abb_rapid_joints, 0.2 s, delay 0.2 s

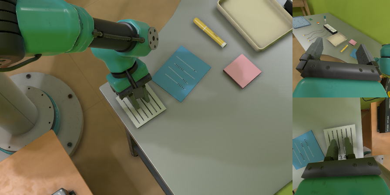R joints -21 54 101 101 -49 128, 589 -54 41, 40 -38 -83, -69 -73 0, 21. L joints -8 11 147 12 -61 153, 509 274 304, 99 -1 -13, -1 -100 -4, 94. Camera 678 -373 935, -8 34 -94, 98 19 -1
T_ROB_R: MoveAbsJ [-21.0,54.2,100.9,100.8,-49.5,127.6], vmax, fine, tool0;
T_ROB_R: g_MoveTo 21.3;
T_ROB_L: MoveAbsJ [-8.0,11.4,146.7,11.6,-61.1,153.1], vmax, fine, tool0;
T_ROB_L: g_MoveTo 94.0;

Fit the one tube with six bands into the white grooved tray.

T_ROB_R: MoveAbsJ [-22.6,57.7,88.1,107.7,-49.1,112.0], vmax, fine, tool0;
T_ROB_R: g_MoveTo 22.3;
